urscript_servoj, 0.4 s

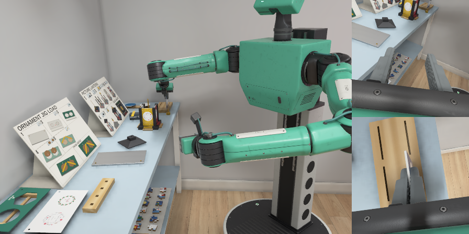R joints 84 31 108 95 94 42 5, 127 -856 97, -36 -42 -83, -75 66 -1, 2. L joints 76 39 -88 81 -19 65 -93, 609 60 231, -30 -93 -20, -95 31 1, 47. Torso joints 627. Base. Camera 1156 821 637, -52 -79 -33, -83 56 -5
servoj([1.4729, 0.5437, 1.8852, 1.6576, 1.6428, 0.7362, 0.0901]) # right
rq_move(250) # right
servoj([1.3270, 0.6830, -1.5280, 1.4126, -0.3253, 1.1293, -1.6305]) # left
rq_move(147) # left
set_torso([0.627])
set_base([0.000, 0.000, 0.0000])

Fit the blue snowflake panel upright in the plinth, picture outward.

servoj([1.5759, 0.5166, 1.7608, 1.7337, 1.6438, 0.8013, -0.0625]) # right
rq_move(255) # right
set_base([0.000, 0.000, 0.0005])
